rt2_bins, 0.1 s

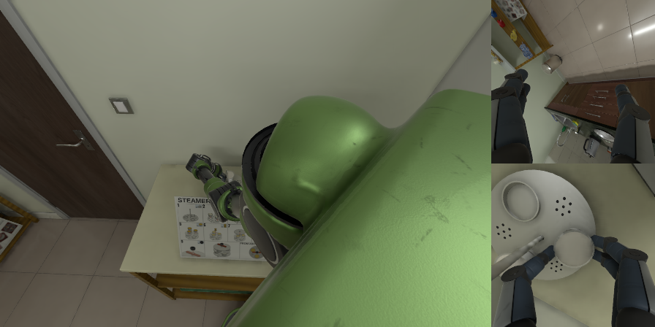R 515 -544 55, -12 3 -99, 27 96 0, 48, tips 0 -32 145, 12 33 147, -12 32 147. L 530 582 273, 49 31 -81, -87 19 -46, 126, tips 0 75 145, 12 -74 147, -12 -74 147. Base. Head -60 49. Camera 74 -68 976, 33 -57 -75, -87 -50 0

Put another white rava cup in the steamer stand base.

0 128 128 128 128 128 129 187 128 124 129 128 131 129 128 131 129 128 128 128 128 128 128 0 128 128 128 128 128 128 128 128 128 128 128 128 128 128
